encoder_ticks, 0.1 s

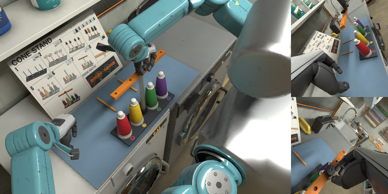R joints 129 -9 -104 77 114 -116 161, 415 3 283, 0 -1 -100, 13 -99 1, 13, tips 15 34 124, 21 63 126, 4 61 125. L joints 118 79 -103 112 111 -61 -26, 443 311 214, 0 0 -100, -57 82 0, 15, tips 15 -26 125, 15 -68 125, 6 -43 74. Torso joints 309. Base. Camera 64 435 859, 38 -47 -79, -78 -62 0
3516,1940,870,2930,3342,726,3876,13,15,34,124,21,63,126,4,61,125,3388,2943,871,3317,3316,1352,1753,15,15,-26,125,15,-68,125,6,-43,74,309,0,0,2048

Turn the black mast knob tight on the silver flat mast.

3544,1935,855,2916,3362,733,3851,16,15,33,125,22,64,126,4,61,125,3388,2943,871,3316,3316,1352,1753,15,15,-26,125,15,-67,125,6,-44,74,309,0,0,2048
